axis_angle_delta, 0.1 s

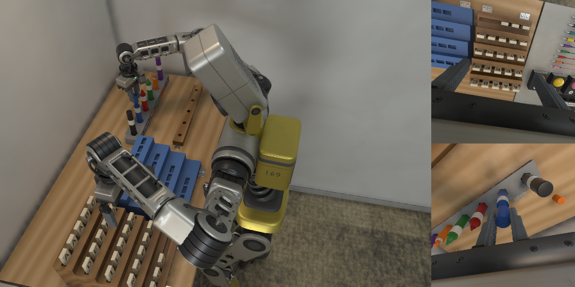R 544 -242 175, 0 0 -100, 28 96 0, 23. L 290 342 361, 0 0 -100, 0 100 0, 110. Base. Camera -73 776 1159, 17 -65 -74, -97 -26 0

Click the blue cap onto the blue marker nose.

right position: 0.0 -0.1 -1.9; rotation: 0.24 -0.96 -0.16 0.1; gripper: 0.0
left position: 0.0 0.0 0.0
base: 0.0 0.0 0.0
